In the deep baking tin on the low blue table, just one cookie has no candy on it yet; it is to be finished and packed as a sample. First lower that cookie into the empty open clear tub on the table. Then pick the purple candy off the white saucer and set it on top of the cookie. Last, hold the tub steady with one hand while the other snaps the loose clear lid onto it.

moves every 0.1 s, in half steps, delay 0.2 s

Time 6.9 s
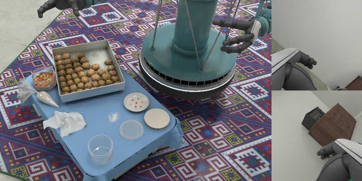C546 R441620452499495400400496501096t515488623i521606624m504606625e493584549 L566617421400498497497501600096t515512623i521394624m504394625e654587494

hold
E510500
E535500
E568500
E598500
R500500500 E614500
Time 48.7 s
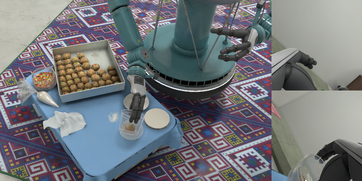C546 R502687400475576440515442420073t515503624i521591626m504591626e485613492 L566625421400498497497501600096t515512623i521394624m504394625e662592482

hold
hold
R502500503503500500500
R505500504504498499500
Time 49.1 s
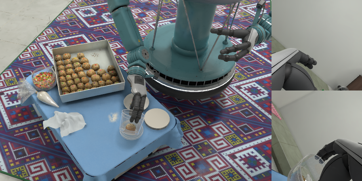C546 R502687400475576440515442420073t515503624i521591626m504591626e484613492 L566625421400498497497501600096t515512623i521394624m504394625e662592482

R509500506506496498500
R511500509510492497500
R517500513515490497500
R522500516518488497500
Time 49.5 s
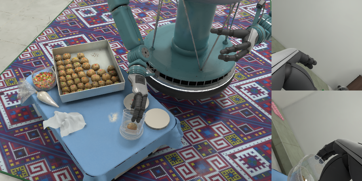C546 R504687401478579443517446418073t515503624i521591626m504591626e483613495 L566625421400498497497501600096t515512623i521394624m504394625e662592482

R525500517519486496500
R527502520521486495500
R527500520522486493500
R527498517521484495500
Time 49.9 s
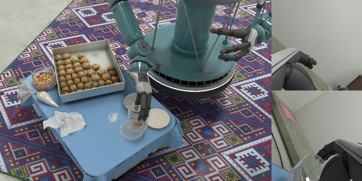C546 R509688405485587453524457413073t515503624i521591626m504591626e484612500 L566625421400498497497501600096t515512623i521394624m504394625e662592482

R528496514520484493500
R529500516521484495500
R529502519524484495500
R527504520524484495500
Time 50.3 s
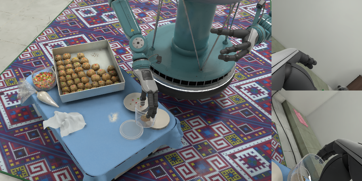C546 R516688409494594466532469410073t515503624i521591626m504590626e479611500 L566625421400498497497501600096t515512623i521394624m504394625e662592482

R525504521522484493500
R525504521522486493500
R525506517521488495500
R521512512518488497500
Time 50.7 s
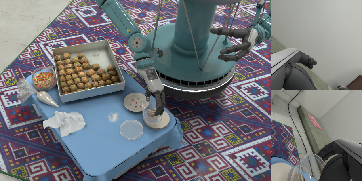C546 R522688414500598481541483411073t515503624i521591626m504590626e468608490 L566625421400498497497501600096t515512623i521394624m504394625e662592482

R514518509513490498500
R510522507510494497500
R509520506506496498500
R508514504504496499500
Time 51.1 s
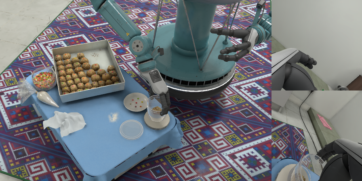C546 R525692417503600492547491412073t515503624i521591626m504590626e467607483 L566625421400498497497501600096t515512623i521394624m504394625e662592482

R504508502
hold
hold
hold
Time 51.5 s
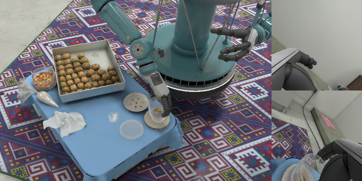C546 R527694417503600493549493413073t515503624i521591626m504590626e468607481 L566625421400498497497501600096t515512623i521394624m504394625e662592482

R500502500
R500506500
R499508498
R499510498
R500508500
R500510500
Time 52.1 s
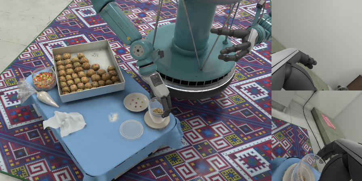C546 R526695417503600494549493413073t515503624i521591626m504590626e469608481 L566625421400498497497501600096t515512623i521394624m504394625e662592482

R500510497
R500500500
hold
hold
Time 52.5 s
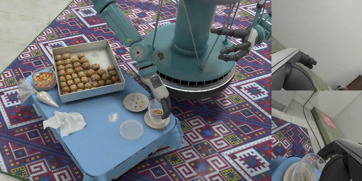C546 R526697417503600494549493413073t515503624i521590626m504590626e470608481 L566625421400498497497501600096t515512623i521394624m504394625e662592482

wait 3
Rm500498499
Rt500503500i500498500m500499500
Rt500499500i500501500m500501500
hold
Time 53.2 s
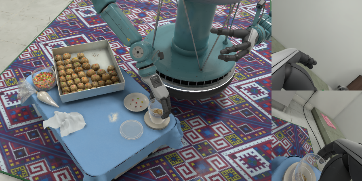C546 R526697417503600494549493413073t515503624i521590626m504590625e469608481 L566625421400498497497501600096t515512623i521394624m504394625e662592482

Rt500498500i500502500m500502500
Rt500498500i500502500m500503500
Rt500496500i500504500m500504500
Rt500492500i500508500m500508500
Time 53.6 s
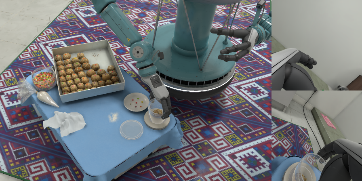C546 R526697417503600494549493413077t515501624i521592625m504592625e469608481 L566625421400498497497501600096t515512623i521394624m504394625e662592482

hold
hold
hold
hold
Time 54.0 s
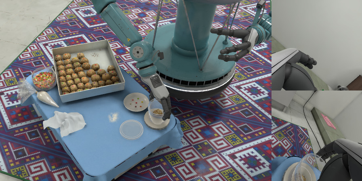C546 R526697417503600494549493413093t515492624i521601625m504600626e469608481 L566625421400498497497501600096t515512623i521394624m504394625e662592482

R500486500
R499472498
R497456500503494500500
R495448504504484502500
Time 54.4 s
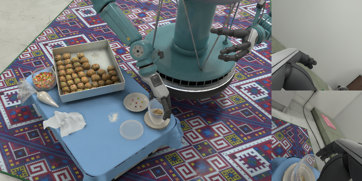C546 R526694417503600493549493413093t515492624i521601625m504600625e467607481 L566625421400498497497501600096t515512623i521394624m504394625e662592482

R492454506506474505500
R490468507508470504500
R490480507508474504500
R494488505505480504500
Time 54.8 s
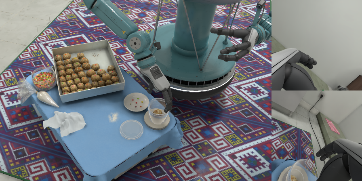C546 R525684418501600498562497422093t515492624i521601625m504600625e457600473 L566625421400498497497501600096t515512623i521394624m504394625e662592482

R497494502
R497498500502496499500
hold
hold
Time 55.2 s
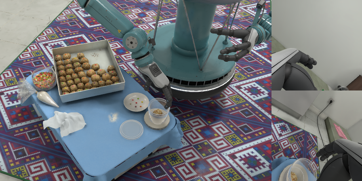C546 R524683419500600500569500428093t515492624i521601625m504600625e455596469 L566625421400498497497501600096t515512623i521394624m504394625e662592482

hold
Ri499501500m500494500
Rt500498500i497503500m500472493
Rt500497499i495504499m501450472
Rt500496499i495503499m502452457
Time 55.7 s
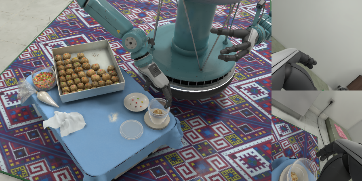C546 R524683419500600500569500428090t515492624i520602625m504592625e454596468 L566625421400498497497501600096t515512623i521394624m504394625e662592482

Ri497502499m501471460
Rm501491478
Rm501497492
Rm500499494
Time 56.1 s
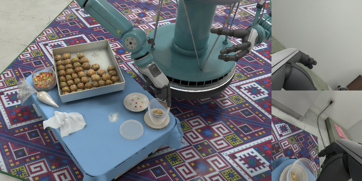C546 R524683419500600500569500428071t515488623i516605624m506544580e454596468 L566625421400498497497501600096t515512623i521394624m504394625e662592482

R498500501t501502501i500497501
R492502506500494500500t501508501i500492501m500500496
R484504512500486500500t500512501i499489501
R476504515501482502500t500513501i500488500
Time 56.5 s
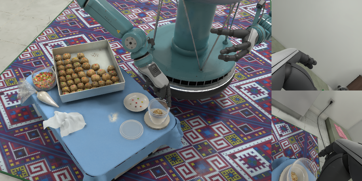C546 R523683420500600500571500429068t515490624i515602625m506543575e454596468 L566625421400498497497501600096t515512623i521394624m504394625e662592482

R473504517501480502500i500488492
R473506517500478500500t500505499i500487486
R473506517500478500500t500501497i501488483
R470506517500478500500t500504494i501490489
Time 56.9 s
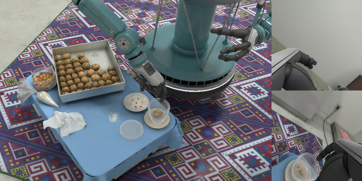C546 R518684423500600500580500440045t515503625i515584619m506543574e450590465 L566625421400498497497501600096t515512623i521394624m504394625e662592482

R471506518500480500500t500510487i501490495
R473506517500480500500t500511483i501490499
R473506517500478500500t500510487i501488500
R475508516500478500500t501509493i502488500
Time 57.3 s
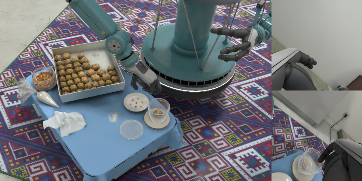C546 R512685427500600500588500453029t516513614i517571608m506543574e447585460 L566625421400498497497501600096t515512623i521394624m504394625e662592482

R475512516503480500500t501510498i500495500
R476516515501482502500t502512499i501496500
R479520513500484500500i500498500
R484526512500486500500t501508500
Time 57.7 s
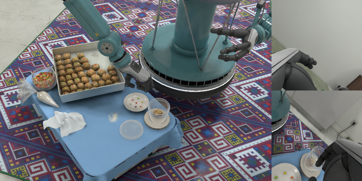C546 R507688430499600500594500467013t517524607i518562608m506543574e448580453 L566625421400498497497501600096t515512623i521394624m504394625e662592482

R489528508500490500500t500503500i500498499
R494530505501494502500t500504497i502491496m500500498
R498532504501496502500t500500499i500499500m500500501
R500534503t500501499i500499500m500500501
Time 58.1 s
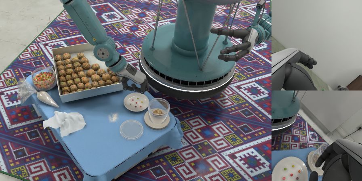C546 R504693432500600500597500474004t518532606i519558607m506543574e451582450 L566625421400498497497501600096t515512623i521394624m504394625e662592482

R500532500500498500500t500502501i499505502
R502532499t500502501
R502532499
R500530500
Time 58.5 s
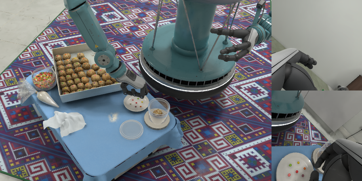C546 R504700432499600500597501476002t518534606i519559608m506543575e457587450 L566625421400498497497501600096t515512623i521394624m504394625e662592482

R502526499
R501516502
hold
hold
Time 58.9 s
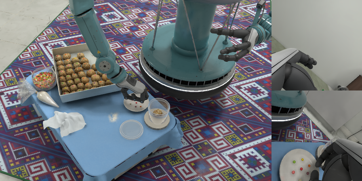C546 R504706432499600500597501476003t518534606i518560608m506543575e461591450 L566625421400498497497501600096t515512623i521394624m504394625e662592482

hold
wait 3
R502508499497508500500
R505518496497518500500
R505528496496522501500
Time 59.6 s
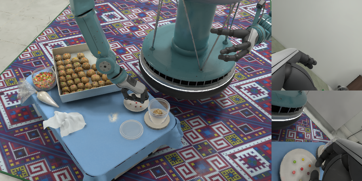C546 R504706432499600499596500474003t518534606i518560608m506543575e461591451 L566625421400498497497501600096t515512623i521394624m504394625e662592482

R504532495496520501500
R502528499496512501500
R502518499497506500500
R500512500
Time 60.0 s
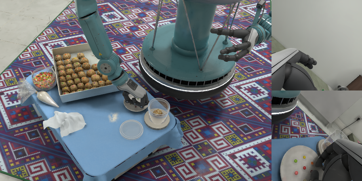C546 R505712431499600497592500461003t518534606i518560608m506543575e465598458 L566625421400498497497501600096t515512623i521394624m504394625e662592482

hold
R500504500
hold
R500502500
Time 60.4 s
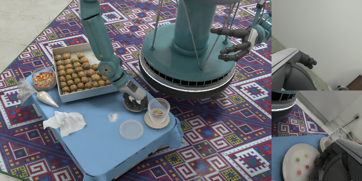C546 R505714431499600497592500460003t518534606i518560608m506543575e466599458 L566625421400498497497501600096t515512623i521394624m504394625e662592482

hold
hold
hold
hold
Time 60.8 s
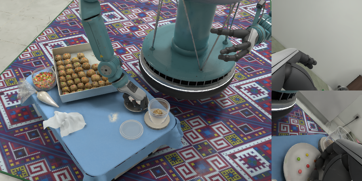C546 R505714431499600497592500460003t518534606i518560608m506543575e467599458 L566625421400498497497501600096t515512623i521394624m504394625e662592482

R500502500t500502500i500498500
R502504499501498502500t500505500i500495500
hold
Ri500496500
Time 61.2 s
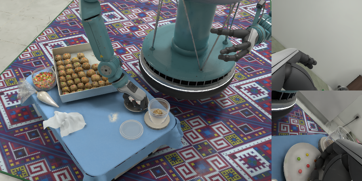C546 R505714431499600497592500461000t518536606i518558608m506543575e467600458 L566625421400498497497501600096t515512623i521394624m504394625e662592482

Ri501496500
R498502501t500496500i500500501
Rt500498499i500499499m500500499
Rt500499499m500500497
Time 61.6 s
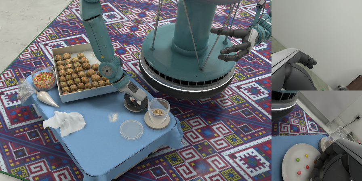C546 R506714431499600497592500461000t518538607i519554608m506543574e468599458 L566625421400498497497501600096t515512623i521394624m504394625e662592482

Rt500502499i500498499
Ri500498500m500500497
Rm500500497
R498498501
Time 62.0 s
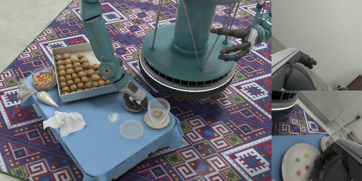C546 R505714431498600497592500461000t518537606i519553607m506543572e468599458 L566625421400498497497501600096t515512623i521394624m504394625e662592482

R498496501499502498500m500500498
R500492500
R500488500
R500484497
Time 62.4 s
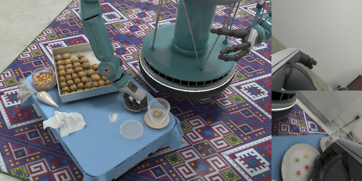C546 R505714431499600497592500460000t518537606i519553607m506543569e466599459 L566625421400498497497501600096t515512623i521394624m504394625e662592482

R500484500
R500490500
R500496500
hold
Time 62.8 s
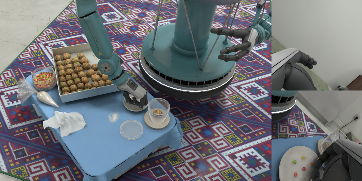C546 R505711431499600497592499460000t518537606i519553607m506543569e463597459 L566625421400498497497501600096t515512623i521394624m504394625e662592482

hold
R498498497500504500500
R491494491500508500500
R484490485503514500500
R479488478504520499500
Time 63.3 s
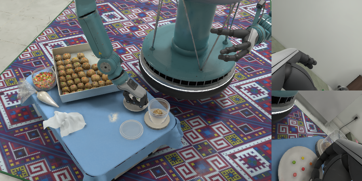C546 R505710431499600497591499459000t518537606i519553607m506543569e462597459 L566625421400498497497501600096t515512623i521394624m504394625e662592482

R476486471503524498500
R474486467502528499500
R477488465502530499500
R480494465502530499500
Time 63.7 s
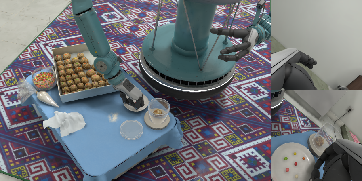C546 R500708426499600499584500445000t518537606i519553607m506543569e458595460 L566625421400498497497501600096t515512623i521394624m504394625e662592482

R486496463500528500500
R487498462500530500500
R488500464500530500500
R488500464498530501500
